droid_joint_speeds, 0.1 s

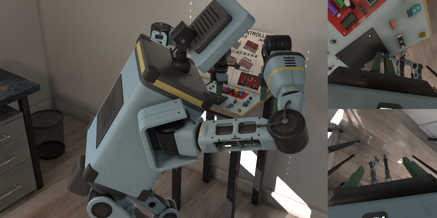R joints 134 31 -65 109 -67 115 -95, 411 -132 1102, 0 0 -100, 0 -100 0, 110. L joints -2 98 27 123 92 -81 37, 390 423 869, 0 0 -100, 0 -100 0, 11. Torso joints 355. Base. Camera -87 -1296 1757, 11 87 -48, 99 -12 0

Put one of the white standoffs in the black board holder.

[0.00, 0.00, 0.00, 0.00, 0.00, 0.00, 0.00, 0.00, -0.04, -0.07, -0.03, 0.02, -0.09, 0.11, -0.01, 0.94, 0.000, 0.000, 0.000, 0.00]
